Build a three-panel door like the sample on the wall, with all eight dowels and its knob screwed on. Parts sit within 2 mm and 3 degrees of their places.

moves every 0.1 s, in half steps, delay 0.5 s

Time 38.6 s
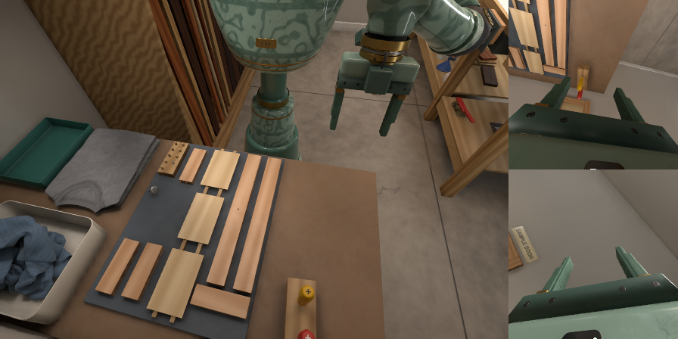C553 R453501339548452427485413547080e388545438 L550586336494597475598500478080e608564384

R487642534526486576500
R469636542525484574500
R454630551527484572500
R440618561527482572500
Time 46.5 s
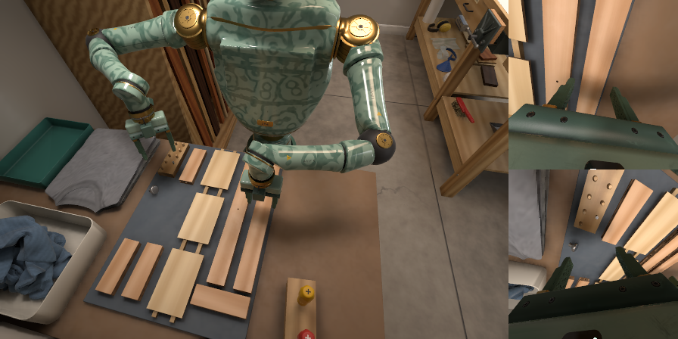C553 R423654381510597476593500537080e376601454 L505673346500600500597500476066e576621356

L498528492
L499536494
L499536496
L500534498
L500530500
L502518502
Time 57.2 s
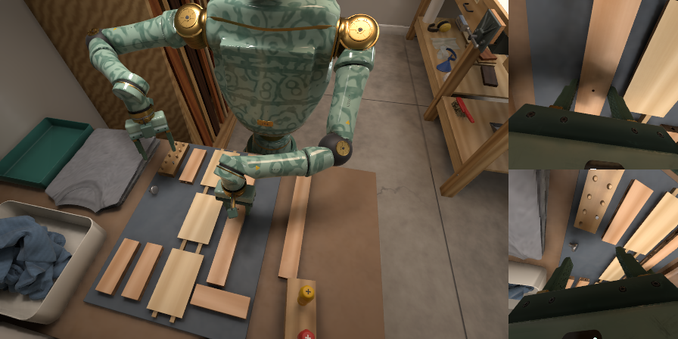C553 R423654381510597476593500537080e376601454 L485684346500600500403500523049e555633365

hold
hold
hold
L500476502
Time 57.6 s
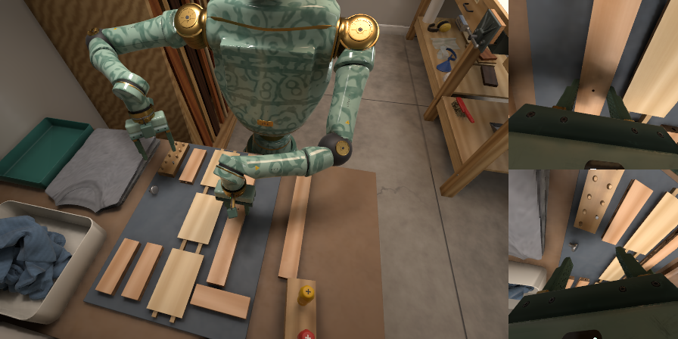C553 R423654381510597476593500537080e376601454 L485684346500600500403500523050e555633365

L500450502
L500426500507502505500
L502416502515504511500e514468478
L508414500530504524500
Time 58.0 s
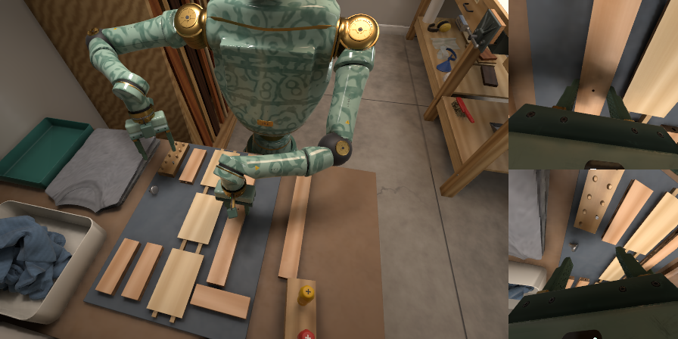C553 R423654381510597476593500537080e376601454 L485684346500600500403500523050e555633365

L514420497543506537500
L519434494548506549500
L524448490545504555500
L532460487538500559500
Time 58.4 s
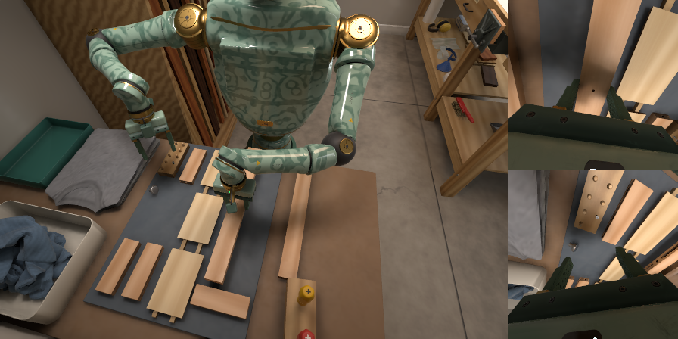C553 R423654381510597476593500537080e376601454 L486671346497600505403496525050e557627361

R498498500500498500500 L539468483533498562500
R490500492505484503500 L547476481527492566500
R479506480510466506466 L552482478521488567500e551564554
R464528461515444513500 L562488474515482566500
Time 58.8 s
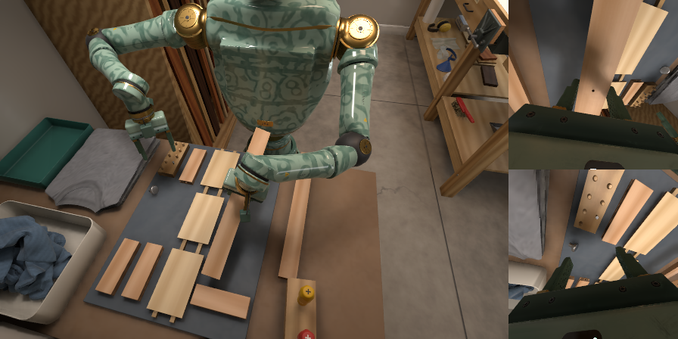C553 R423654381510597476593500537080e376601454 L489658345467587537412458522050e568629360

R453552447521426520500 L567492470508478564500
R463562447525418527500 L576490464502472563500
R482562455524420534500 L582488463497470560500
R493558471517436531500 L577484468494472546500
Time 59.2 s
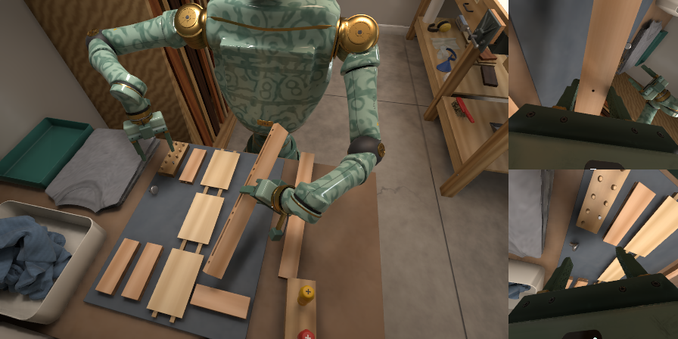C553 R421655379510598480588500548060e377602451 L499652341431553549442419507050e580640369

R496552484512458524500 L560482476494480530500
R495532497505480515500 L530486487497490515500
R498512500 L507494496
L498496500500500502500
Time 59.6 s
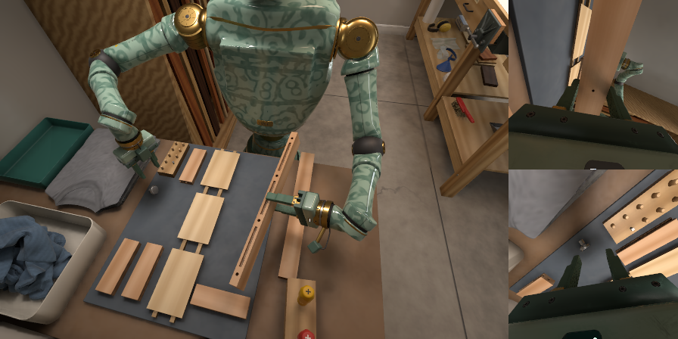C553 R413667368499600500549501587046e382612433 L514651333407514533484401498050e588652383

hold
hold
hold
hold
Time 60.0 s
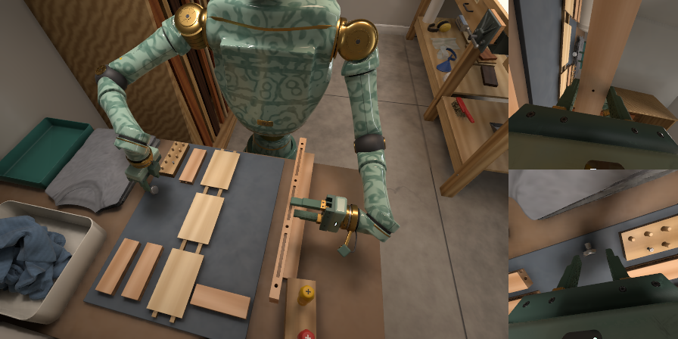C553 R413674366487599505531500595046e386616428 L523649329403502524498400500050e591654387

hold
hold
L499496504
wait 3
R498516492
R495534485
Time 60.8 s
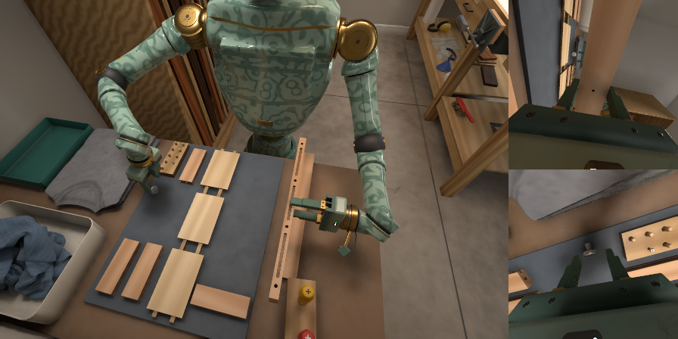C553 R413674366487599504531500595046e386616428 L522648329403502524498400500050e591654387

R495544487
R499538494
R500522502
R502506502
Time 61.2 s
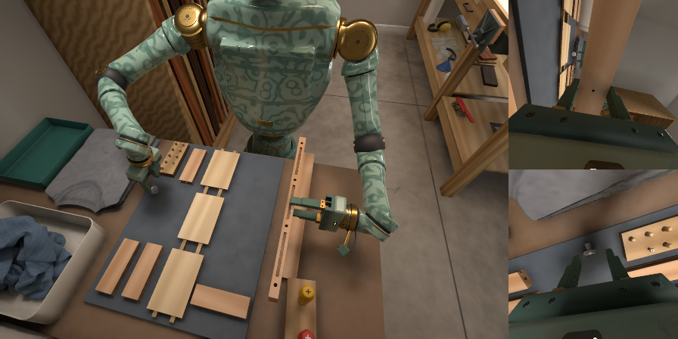C553 R413674366486599504531500595046e386616428 L522648330403502524498400500050e591654387

hold
hold
R500498500500500500460
R498498502500500500460
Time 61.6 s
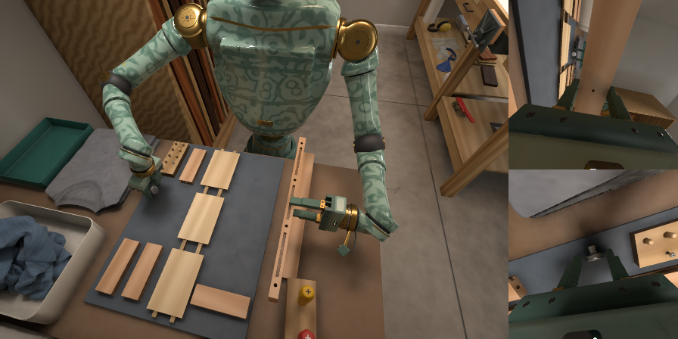C553 R412683364487599505531500595046e388621426 L522648330403502524498400500050e591654387

R500500502500500500464
R500500502
hold
hold
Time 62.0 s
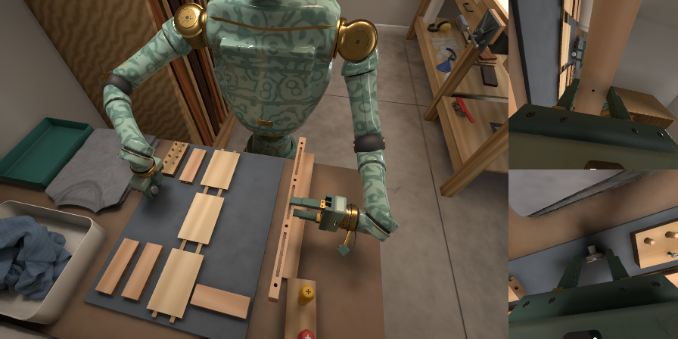C553 R412683364487599504531500595036e388621426 L522648330403502524498400500050e591654387

R502472500497502497500
R512444497492504494500
R542424495481514482500
R576422491471524472500
R606436488465530465500
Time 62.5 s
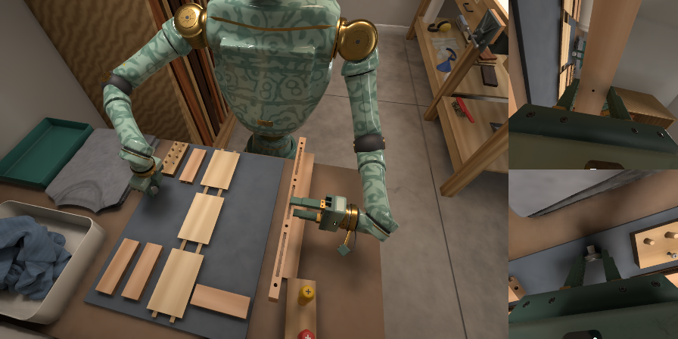C553 R412683364486599504531500595031e388621426 L522648330403502524498400500050e591654387

R628456487464530461500
R639476487466530460500
R643486488466528460500
R644496492469526462500
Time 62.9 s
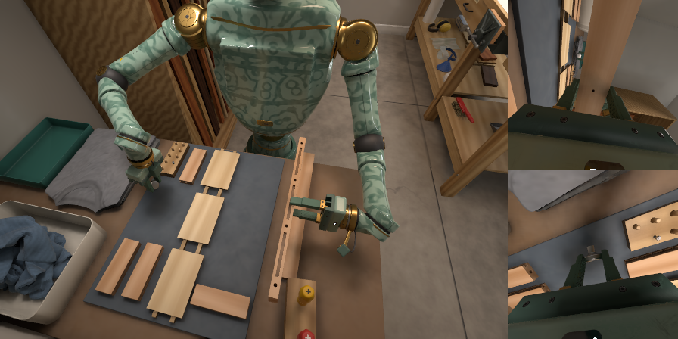C553 R420669362498600492541508591031e385616429 L522648330403502524498400500050e591654387

R642502494471524463500
R640508495474522465500e563590490
R639514497474520467500
R636520502474518467500
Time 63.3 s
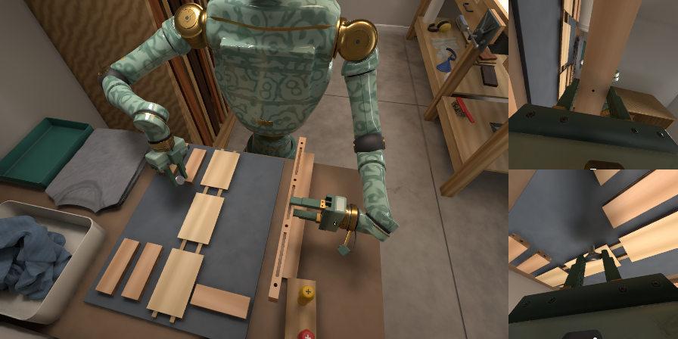C553 R448663360519592467562515577031e387621430 L522648330403502524498400500050e591654387

R636524504474516469500
R630534505476514468500
R618544506479512470500
R588548507484506477500
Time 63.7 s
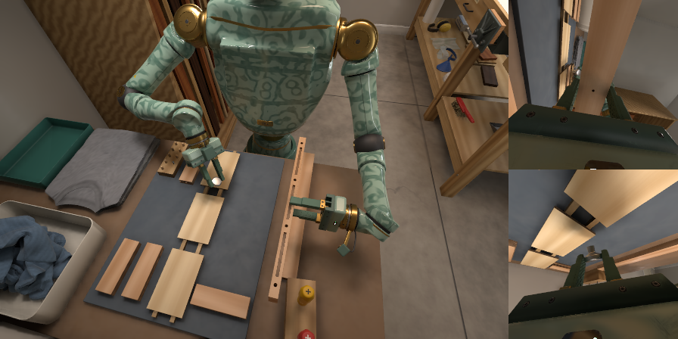C553 R477665358533578447577511563031e400638427 L522648330403502524498400500050e591654387

R555546506491502488500e536526525
R524530505495500495500e515510511
hold
R500502502
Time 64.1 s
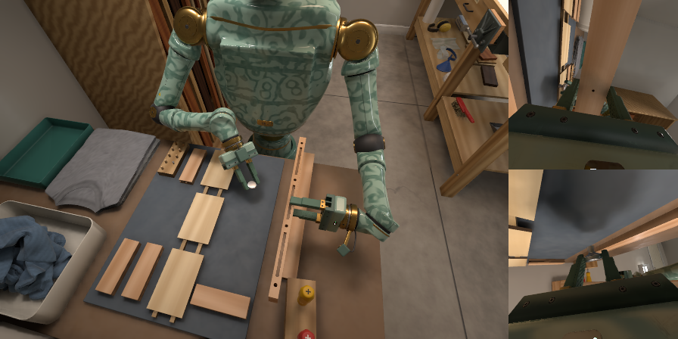C553 R503672359542560432584502554031e420657433 L522648330403502524498400500050e591654387

hold
hold
R500502500
R500506500
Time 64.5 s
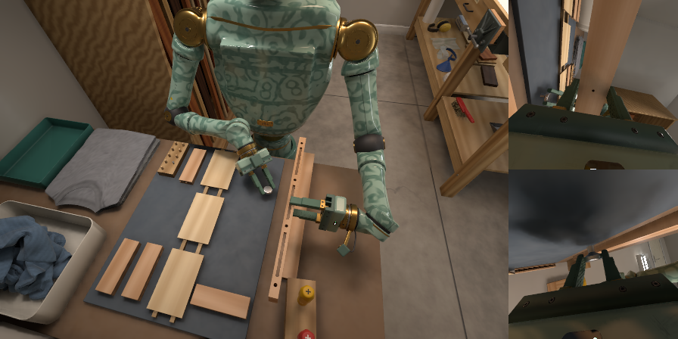C553 R510679359544554429585500553031e425660436 L522648330403502524498400500050e591654387

R500506502
R500506502
R500508502
R500508502
R500506502
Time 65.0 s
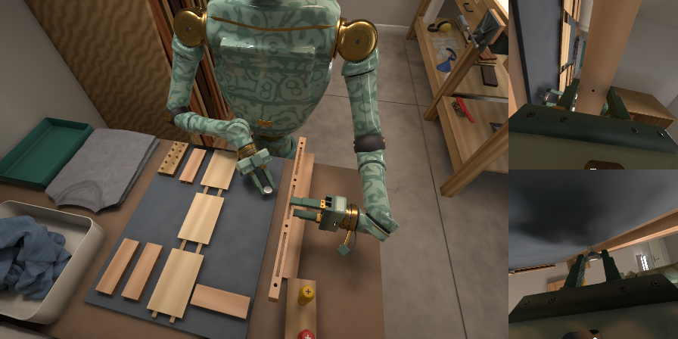C553 R510679359544554429585500553031e425660436 L522648330403502524498400500050e591654387

R500498502
hold
hold
hold
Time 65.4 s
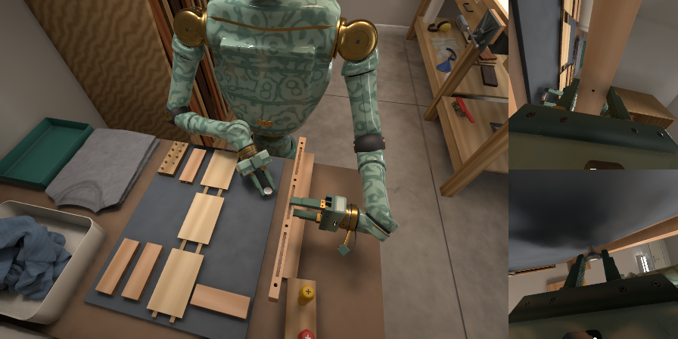C553 R510681359545554428585500553031e425660437 L522648330403502524498400500050e591654387

hold
hold
R500500500500500500519
hold
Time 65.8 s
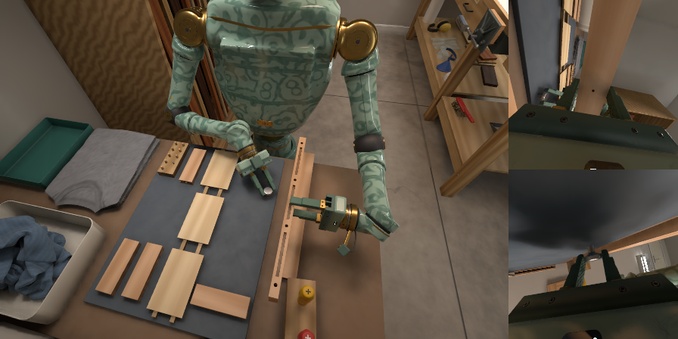C553 R510681359544554429585500553031e425660437 L522648330403502524498400500050e591654387

hold
hold
hold
hold
R495476507
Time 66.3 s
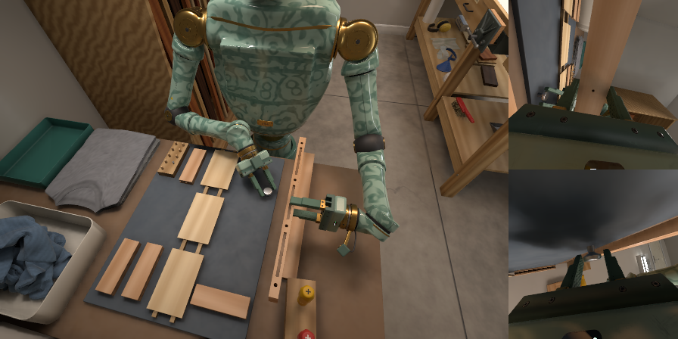C553 R510681359544554429585500553050e425660437 L522648330403502524498400500050e591654387

R491452512
R483438516503500497500
R471438517509498496470
R444448525520492496500
R422462536529488493500e401438490
R404474546538486494500
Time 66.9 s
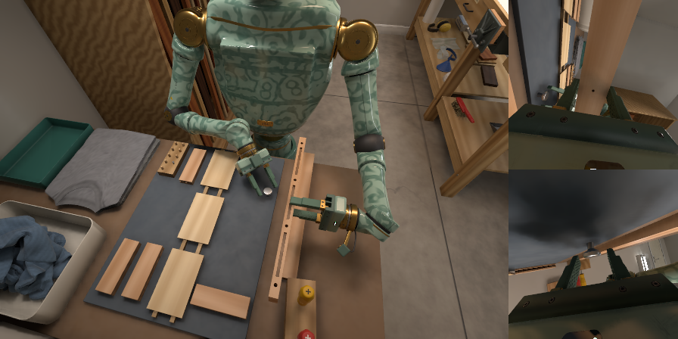C553 R509676360544554429585500553050e424660437 L522648330403502524498400500050e591654387

R392482549540488497500
R384484551541490501500
R380486552544494504500
R374486549545502508500
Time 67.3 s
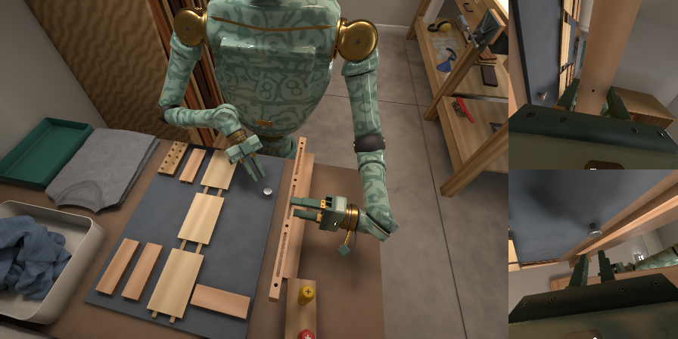C553 R501666365549559436583492555020e417656436 L522648330403501524498400500050e591654387

R369484546544512515500
R367480545544524523500
R366476543546538531500
R373480537545554537500
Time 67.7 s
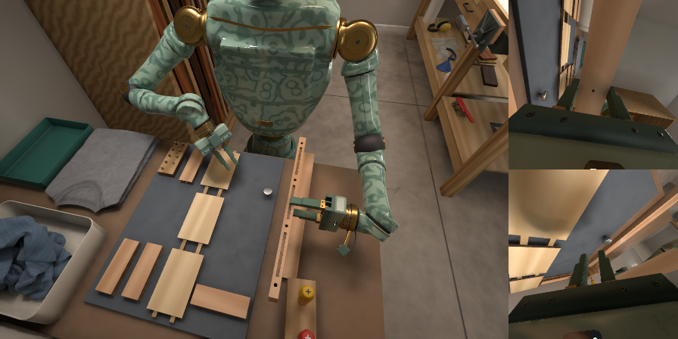C553 R475662376553576462578473556020e389630440 L522648330403502524498400500050e591654387

R382488531542564542500
R402514522536566539500
R427542514528560535500
R457558510519540522500
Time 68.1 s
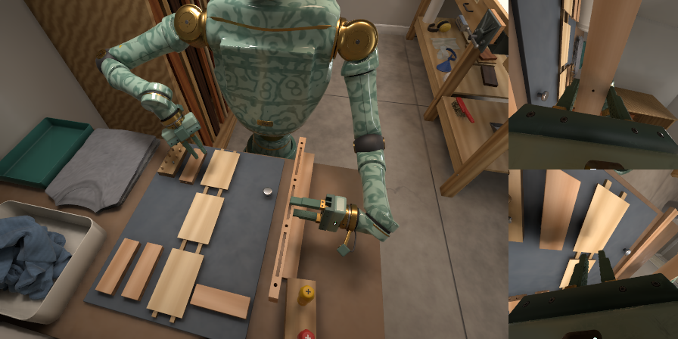C553 R448658385536591481590471533020e378610449 L522648330403502524498400500050e591654387

R479558505509520512500
R493536504
R498514502
hold
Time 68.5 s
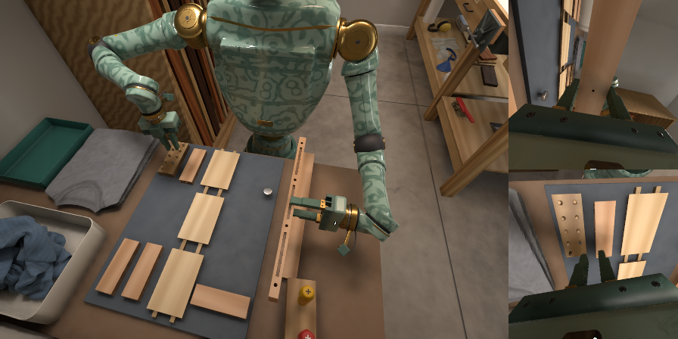C553 R428661390506600496599494485020e378606448 L522648330403502524498400500050e591654387

hold
hold
hold
hold
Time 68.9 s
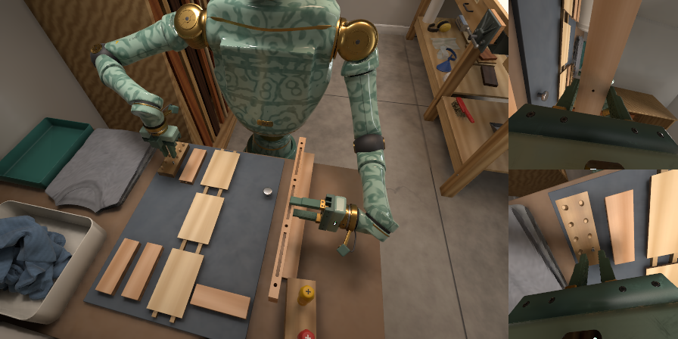C553 R425669391501600500597499476020e379609447 L522648330403502524498400500050e591654387

R498512498
R497526497
R497534497
R498532498
R500528500
R500522500
R500512502
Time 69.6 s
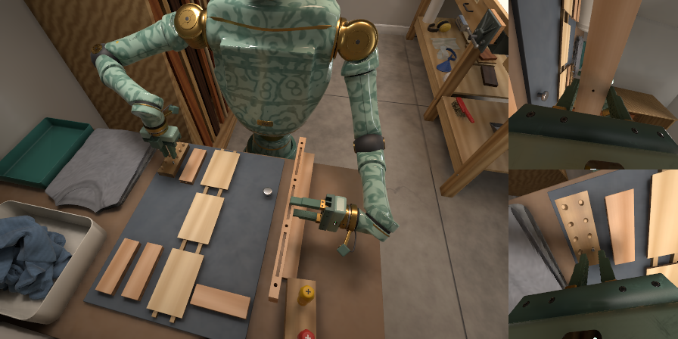C553 R425671391500600500597500476020e379610446 L522648330403502524498400500050e591654387

R500504502
hold
hold
R500498500500500500480
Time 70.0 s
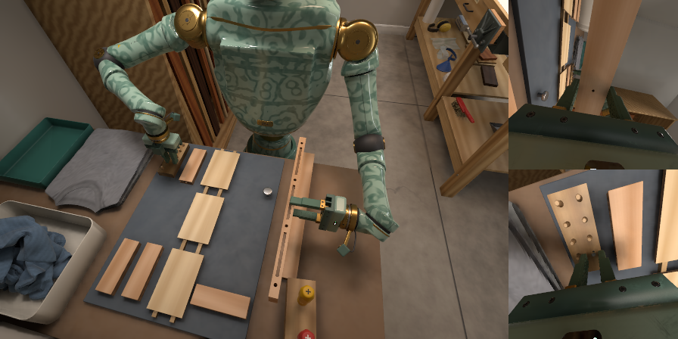C553 R425677390500600500597500476020e380613446 L522648330403502524498400500050e591654387

hold
hold
hold
hold
